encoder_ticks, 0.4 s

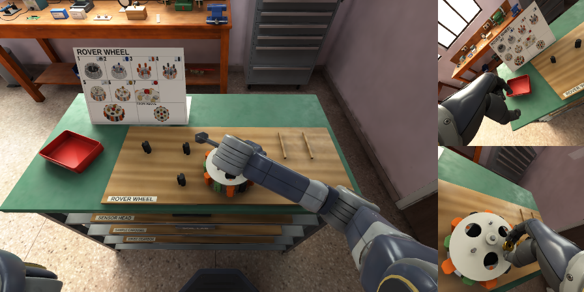R joints 18 45 -75 105 6 -115 88, 449 -74 97, 0 0 -100, 84 -54 0, 20, tips 15 29 124, 24 64 125, 6 64 125, -10 41 65, -21 39 59. L joints 93 69 -41 99 77 -102 -10, 357 500 303, 0 0 -100, -100 0 0, 25, tips 15 -19 125, 15 -75 126, 6 -44 75, -10 -40 66, -21 -39 59. Torso joints 603. Base. Head 0 52. Camera 108 2 637, 61 0 -79, 0 -100 0
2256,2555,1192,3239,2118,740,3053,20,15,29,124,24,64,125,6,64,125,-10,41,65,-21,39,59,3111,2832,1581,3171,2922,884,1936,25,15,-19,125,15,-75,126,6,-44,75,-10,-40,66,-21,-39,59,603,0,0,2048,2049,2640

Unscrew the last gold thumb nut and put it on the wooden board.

2424,2572,1092,3323,2195,937,2827,3,17,51,116,22,54,122,6,53,121,-10,41,61,-20,39,55,3111,2832,1580,3171,2921,884,1937,25,15,-19,125,15,-75,126,6,-44,75,-10,-40,66,-21,-39,59,603,0,0,2048,2050,2639
